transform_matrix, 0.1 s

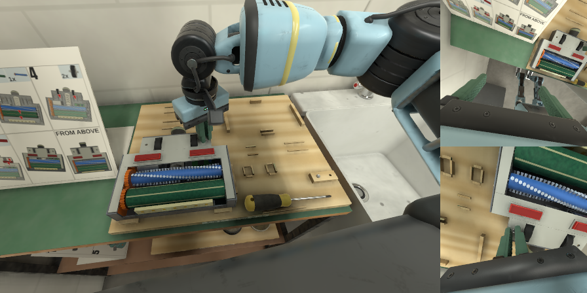R 496 -39 77, 0 0 -100, -39 92 0, 8. L 357 278 311, 0 0 -100, 0 -100 0, 110. Base. Head -12 52. Camera 199 -16 409, 60 -13 -79, -21 -98 0
right matrix: -0.921 -0.390 -0.004 0.496 -0.390 0.921 0.001 -0.039 0.003 0.003 -1.000 0.077; gripper: 0.008
left matrix: 1.000 0.000 0.000 0.357 0.000 -1.000 0.000 0.278 0.000 0.000 -1.000 0.311; gripper: 0.110
base: 0.000 0.000 0.000
head: -0.210 0.907

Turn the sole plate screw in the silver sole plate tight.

right matrix: -0.997 0.076 -0.001 0.496 0.076 0.997 -0.004 -0.039 0.001 -0.004 -1.000 0.077; gripper: 0.000
